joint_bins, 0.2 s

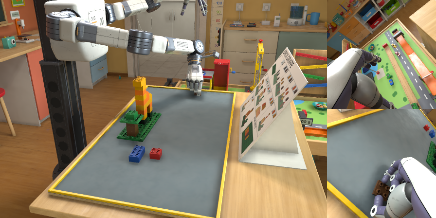R joints 81 -3 -100 54 -118 104 -45, 624 -35 10, 0 0 -100, 22 -98 0, 16, tips 18 25 107, 17 67 108, 6 44 63, -10 41 57, -21 40 52. L joints 100 62 -67 107 78 -92 42, 538 301 338, 0 0 -100, -100 0 0, 96, tips 15 12 123, 21 -106 124, 4 -106 125, -13 -107 122, -28 -104 102. Torso joints 615. Camera 807 -1339 517, -24 88 -40, 97 25 -1

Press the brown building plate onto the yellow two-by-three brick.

131 129 129 131 130 131 128 3 128 128 128 128 128 128 128 129 127 128 128 128 128 129 127 128 128 128 128 128 128 128 255 128 128 128 128 128 128 128 128 128 128 128 128 128 128 128 128
